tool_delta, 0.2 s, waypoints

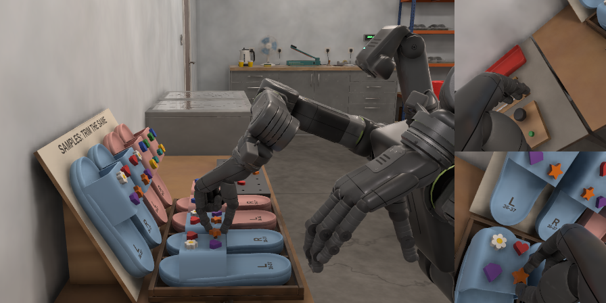R -23 339 790, 0 100 0, -96 0 29, 7, tips 15 30 125, 16 60 126, 7 44 67, -10 41 60, -21 40 55. L 162 247 493, 0 100 0, 100 0 2, 96, tips 15 12 123, 21 -106 124, 4 -106 125, -13 -107 122, -28 -104 102. Base. Camera 432, 0 24 97, 100 0 0

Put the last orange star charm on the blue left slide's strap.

R500500506500500500493t501506499i501494499m500499500r500500500l500500500 L500500500500500500500 B500500500
